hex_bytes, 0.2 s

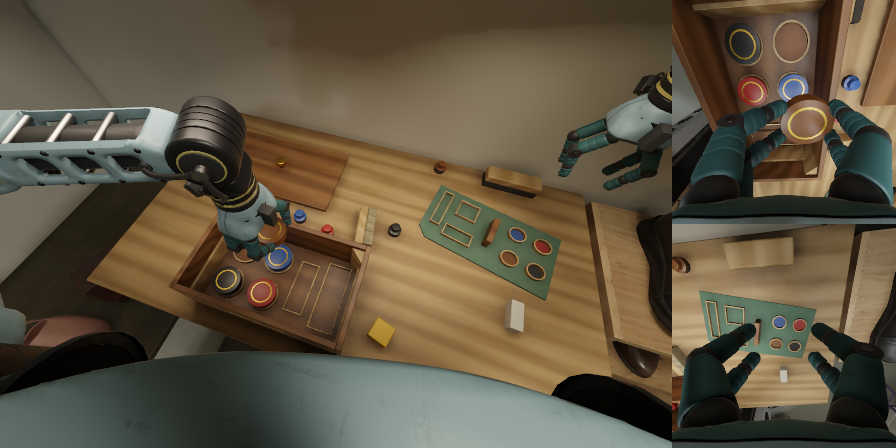R 452 357 317, 0 100 0, 92 0 -40, 57, tips 19 -37 130, 19 36 131, -19 36 131, -19 -36 131. L -127 411 202, 0 100 -1, 39 1 92, 41, tips 19 53 130, 19 -4 128, -19 -4 128, -19 54 131. Base. Camera 1352, 0 87 50, 100 0 0

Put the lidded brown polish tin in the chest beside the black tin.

7FC7F97FC8008008007E38008008008008008008008008008008008008077FC801800800800C3C8008008008008008008008008008008008008C295C8E3
